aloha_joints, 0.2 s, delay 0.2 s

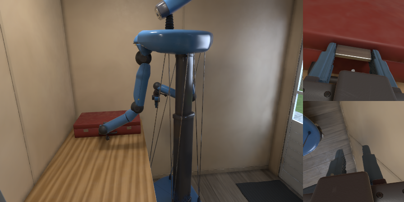R joints -25 -20 130 -18 -100 -31, 342 -169 211, 27 -21 -94, 74 -58 35, 31. L joints 47 3 60 78 -79 -115, 469 321 105, 76 -59 -27, -62 -79 0, 60. Torso joints 836. Base. Camera -984 1154 785, 70 -66 -27, -69 -72 -2
[0.826, 0.056, 1.050, 1.361, -1.381, -2.002, 0.64, -0.441, -0.345, 2.267, -0.321, -1.750, -0.547, 0.34, 0.836, 0.000, 0.000, 0.000]

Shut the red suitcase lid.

[0.821, 0.059, 1.043, 1.363, -1.375, -2.005, 1.00, -0.439, -0.343, 2.265, -0.320, -1.748, -0.547, 0.76, 0.836, 0.000, 0.000, 0.000]
